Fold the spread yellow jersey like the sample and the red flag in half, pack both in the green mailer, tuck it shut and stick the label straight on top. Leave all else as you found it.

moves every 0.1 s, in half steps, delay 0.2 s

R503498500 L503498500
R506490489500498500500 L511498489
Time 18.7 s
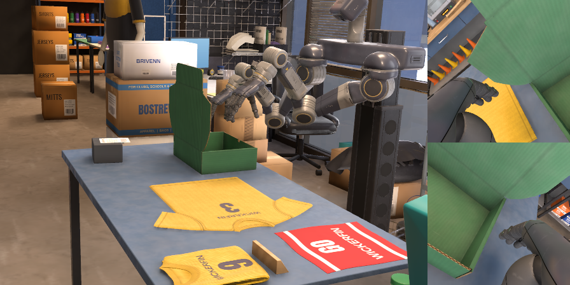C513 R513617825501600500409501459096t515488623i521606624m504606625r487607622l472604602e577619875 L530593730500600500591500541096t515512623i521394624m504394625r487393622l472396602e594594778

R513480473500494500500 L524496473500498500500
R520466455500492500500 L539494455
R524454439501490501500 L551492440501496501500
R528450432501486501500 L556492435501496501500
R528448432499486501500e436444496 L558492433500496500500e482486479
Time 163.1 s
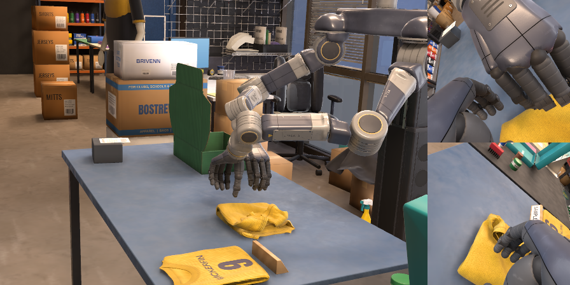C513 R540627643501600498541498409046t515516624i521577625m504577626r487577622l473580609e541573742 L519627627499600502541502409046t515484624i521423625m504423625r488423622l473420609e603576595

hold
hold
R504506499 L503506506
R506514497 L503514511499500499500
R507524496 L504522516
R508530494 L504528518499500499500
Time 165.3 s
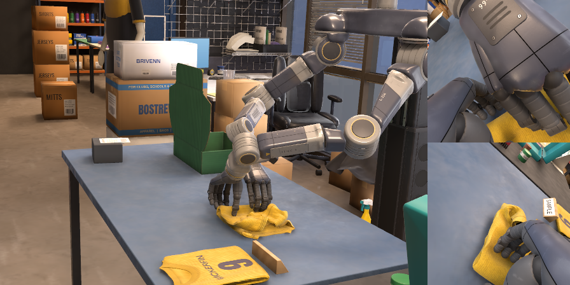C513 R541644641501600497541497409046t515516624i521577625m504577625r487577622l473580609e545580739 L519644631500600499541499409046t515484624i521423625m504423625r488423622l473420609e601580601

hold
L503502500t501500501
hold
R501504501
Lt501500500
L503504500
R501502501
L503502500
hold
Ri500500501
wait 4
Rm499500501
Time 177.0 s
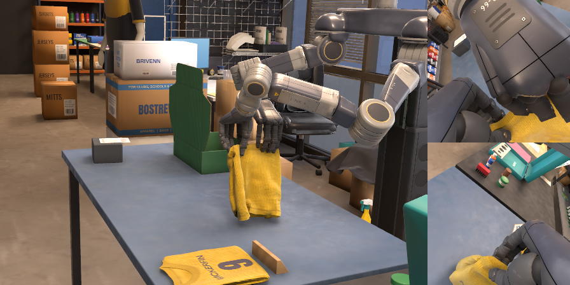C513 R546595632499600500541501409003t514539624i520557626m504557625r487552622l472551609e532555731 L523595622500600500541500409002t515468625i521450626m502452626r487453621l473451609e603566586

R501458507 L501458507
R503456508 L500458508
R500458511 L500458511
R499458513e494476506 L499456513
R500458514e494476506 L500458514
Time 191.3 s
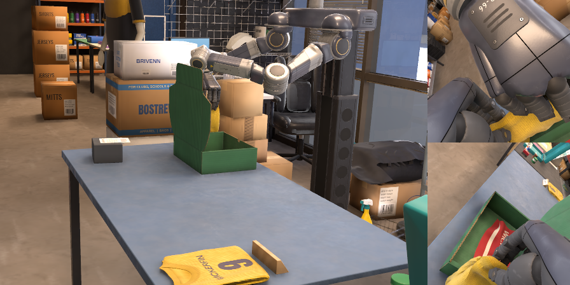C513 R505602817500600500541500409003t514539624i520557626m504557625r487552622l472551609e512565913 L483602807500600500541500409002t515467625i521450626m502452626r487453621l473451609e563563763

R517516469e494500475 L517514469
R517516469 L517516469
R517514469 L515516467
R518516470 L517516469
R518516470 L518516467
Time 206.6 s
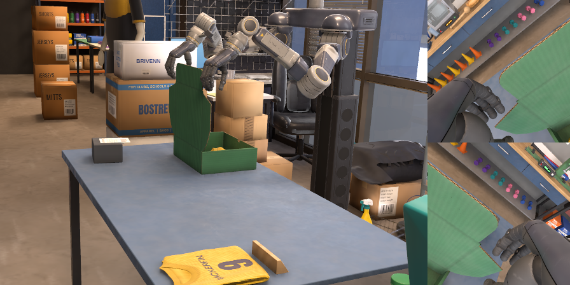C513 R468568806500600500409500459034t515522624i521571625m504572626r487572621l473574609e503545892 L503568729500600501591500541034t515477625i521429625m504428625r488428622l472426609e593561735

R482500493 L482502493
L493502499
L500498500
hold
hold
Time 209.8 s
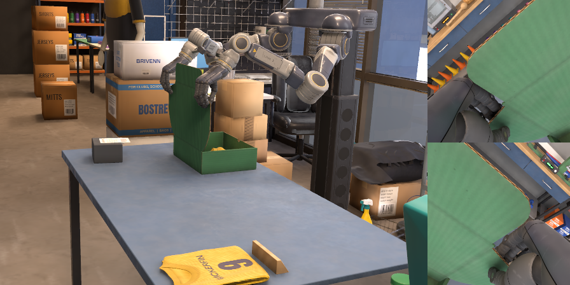C513 R463583804500600500409500459001t515540623i521555625m504556625r487558621l473560609e505551890 L498583727500600500591500541006t515463624i521443625m504442625r488442622l473440609e592567738

Rt500498500 L503498503500498500500t500504501i500498501m500499500
R503498503500502500500 L503498503500496500500
R503498503500506500500t500501499 L503498503500494500500
R506498503500512500500t500501500 L504498504500488500500
R507498504500516500500 L506498503500484500500
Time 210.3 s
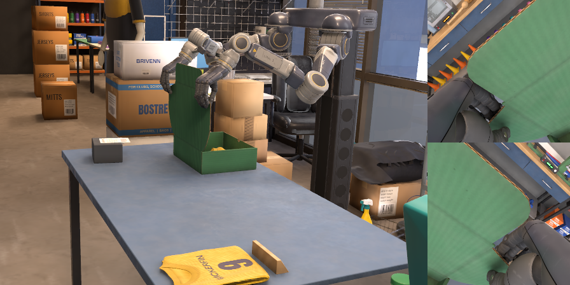C513 R463583804500600500408500461008t515535624i521558626m504558625r487558621l473560609e505551890 L498583727500600500590500543008t515464624i521442626m504442625r488442622l473440609e592567738

R509498503500518500500 L507498504500482500500
R509498503500522500500 L507498507500478500500
R509498503500522500500 L507500507500478500500
R509498503500522500500 L506500506499478501500
R507500504500522500500 L506498506500476500500r500500499
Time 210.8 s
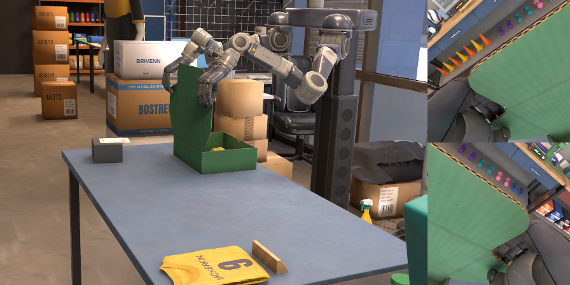C513 R465583804500600500403500475007t515536624i521558626m504558625r487558621l473560609e505551887 L499583727500600500583500556008t515465624i521442626m504442625r488442622l473440609e591567739

R509500503500522500500e500490480 L506498506500478500500t500499500
R509500503501524499500r500499500 L506498506500478500500
R507498501500522500500 L507498507500478500500
R508498500500522500500l500499499 L506498508500478500500l500501499
R508498500500524500500 L504500510500476500500t501497499r500502500
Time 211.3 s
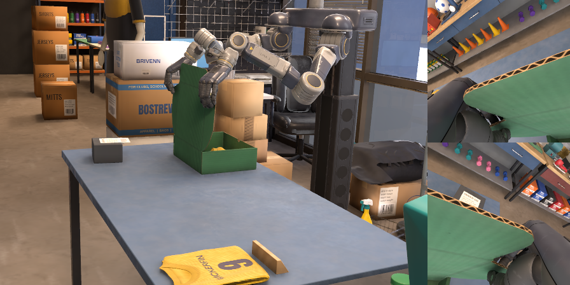C513 R466583805500600500400500497008t514535625i521558626m504558625r487559622l473561610e505550882 L500583728500600500569500573009t514466625i521442626m504442625r488441622l472439610e589568741

R508498500500522500500r501498500 L504498510500476500500t502497499e484490504
R508500500500522500500t502503499 L504498507500478500500l501502500
R510500499500522500500t503504499r501496499 L503500508500478500500t503496499r500504499
R510500499500522500500l501498500 L503500511500478500500l501503500
R510500496500522500500r500495498 L503498511500476500500t504495499r500505498
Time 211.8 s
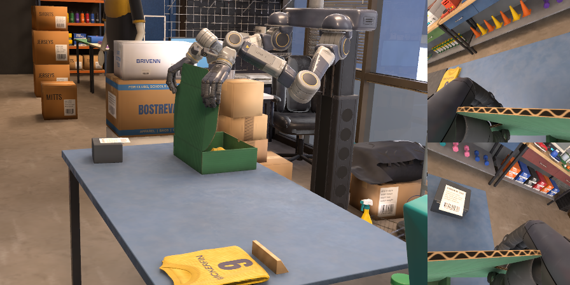C513 R468583805500600501402500518009t513534625i521558626m504558625r488561623l472561609e506549876 L502583730500600500551500586009t513466625i521442626m504442625r487440622l472438609e586567742

R510500496500524500500t503504499r500494498 L501498513500476500500l502504499
R510500496499524499500t503504499l502497499 L501500513500478500500
R510500496497522500500r500493497 L501500513500478500500t503496499r501506498
R510500496499518501500t503504500l503497499 L500498511500480500500r501506498l503503499
R508500497500516500500 L499498510500482500500l503503499
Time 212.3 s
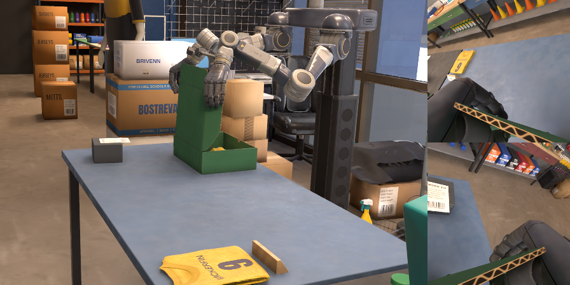C513 R470583804500600500409500541007t515536624i521558626m504558625r487561623l471561609e508548868 L503583731499600500530500596007t515464624i521442626m504442625r487440622l471439609e580566745

R506498497500514500500r501493497l503498500 L500500508500486500500r501506497l503502499
R506500497500510500500 L501500507501492499500
Rt501502499 L500498506501496499500l503501500
Rt501501499 Lt500499500
Rt500501499r501493497 Ll502500500
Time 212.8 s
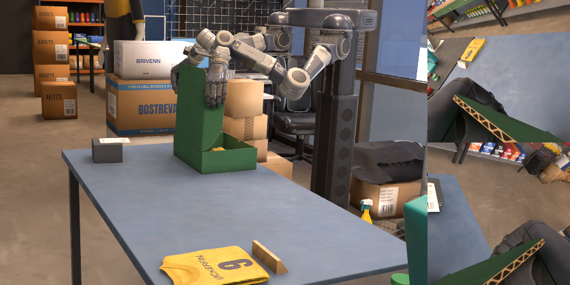C513 R471583804500600501415499553006t516537625i521558626m504558625r487559622l472559609e510548865 L503583732500600500517500599006t517463624i521442626m504442625r487441621l473441608e578565747

Rl502500500 Lt499499500r501506498l502500500
Rt500497500i500503500m500504501r501498498l503502500 Lt499504500i500496499m500496500r501501498l501496500
R503498500499496499500t500487500i500512499m500512500r501506498l502509500 L501500504500502500500t499514500i500488500m500488500r501493499l500487500
R504498501499494499500t500475499i500518499m500520500r500519499l501522500 L504500504500506500500t499526499i500481500m500480500r501487499l498477500
R506500506500490500500t499472499i500522500m500522500r501521500l500529499e494498511 L507500501500512500500t500532498i500478500r501479500l499477500
R506500508500486500500t499476498i500516500r502518500l499525497 L508500500500514500500t500528497m500485500r501481500l500485499
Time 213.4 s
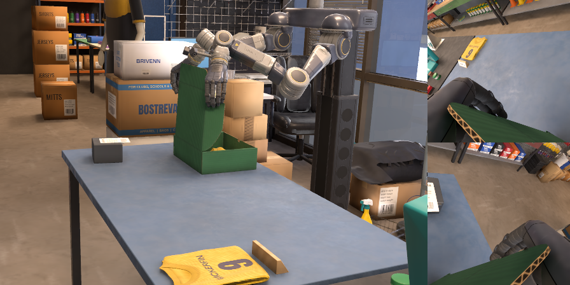C513 R471583804500600501414500552014t516533624i521562626m504562626r488560621l474562609e510548865 L502583732500600500517500599014t515467624i521438625m504438625r488439621l474436609e578565747

R504498510500486500500t499489500m500508500r502515499l499511498 L510498499500514500500t500515499r501484499l500495500
R504500510500484500500t500500501r500507501l499499500 L510498499500516500500t500498501i500497500r499492500l500498500
R504500510499484501500t500505501r498502501l499495502 L508498500500516500500t500491502r499499501e518502487
R506500508497484500500r498498501 L508500500500516500500
R504500510499484499500 L510498499499516501500r499502501
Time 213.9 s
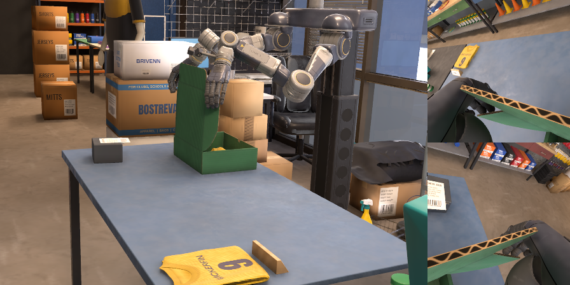C513 R471583805500600501409500540065t515504624i521584625m504584625r489587620l473591608e508549870 L504583732500600500530500595068t515500623i521416625m504416625r489413620l473413609e582567745

R504498510500484500500l500499500 L511498500500516500500t500498500l500501500
R506498508500484500500 L510500501500516500500
R504500510500484500500 L508500500500516500500
R504500510500484500500 L510500499500516500500
R504500510500484500500 L510498499500516500500
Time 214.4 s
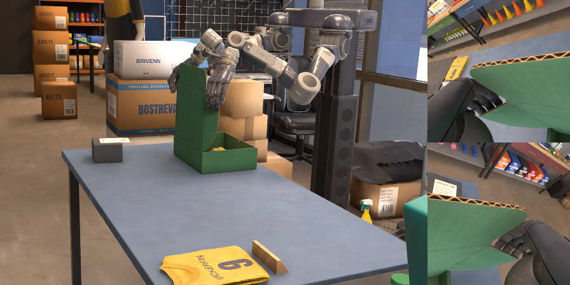C513 R472583807500600500403500526060t515509624i521584625m504584625r487585621l473587609e506551876 L506583731500600500544500590060t515491624i521416625m504416625r487415622l473413609e587569742

R506500508500484500500e496500524 L508498500500516500500
R506500508500484500500 L508500500500516500500
R504498510500484500500 L508500500500516500500
R504498510499486499500 L508498500500514500500
R503498508500490500500 L507498499499512501500
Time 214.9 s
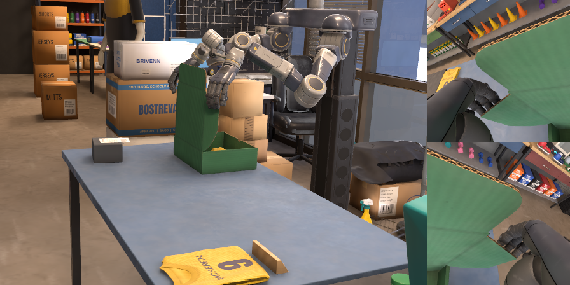C513 R473584809500600500400500509060t515509624i521584625m504584625r487585621l473587609e505552884 L509584731500600500559500581060t515491624i521416625m504416625r487415622l473414609e593571741

R503500506499492501500 L506500500500508500500
R503500503
hold
R501498501
hold
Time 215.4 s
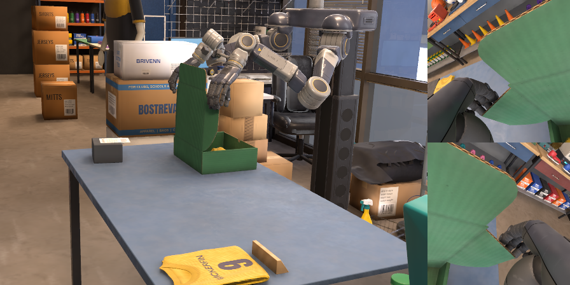C513 R474584810500600499400500501060t515509624i521584625m504584625r487585621l473587609e505553887 L510584730500600500565500576060t515491624i521416625m504416625r487415622l473414609e595572740

L503498500499502501500
R499498510500494500500 L507498496499506501500
R496500518500488500500 L510498490500510500500
R496500524500484500500 L514498483500516500500
R496500530500480500500 L517500480500520500500
R496500530500478500500 L520500480500522500500e530502490
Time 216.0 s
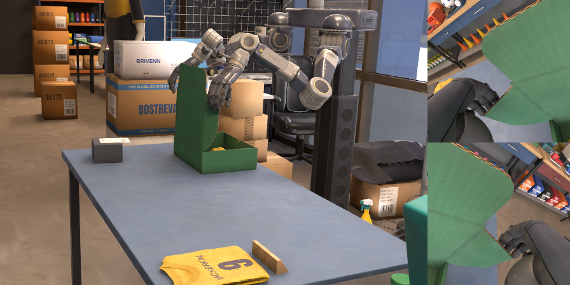C513 R473584812500600499400500495060t515509624i521584625m504584625r487585621l473587609e505554892 L511584728500600500570500572060t515491624i521416625m504416625r487415622l473414609e598572739

R497500528500480500500 L518500482500522500500e530500490
R499502527501480501500 L518502482500522500500
R499502524500478500500e504502538 L518502484500522500500
R500502523500478500500 L518502487501522501500
R503502523500480500500 L518502490501520501500
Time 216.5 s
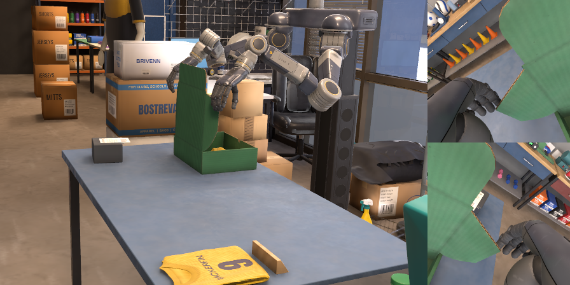C513 R472584819500600500403500477060t515509624i521584625m504584625r487585621l473587609e506556901 L515584723500600500582500557060t515491624i521416625m504416625r487415622l473414609e604573737

R504502518500482500500 L516500493499518501500
R503500514500486500500 L513500496499514501500
R503500508 L507500499500506500500
hold
hold
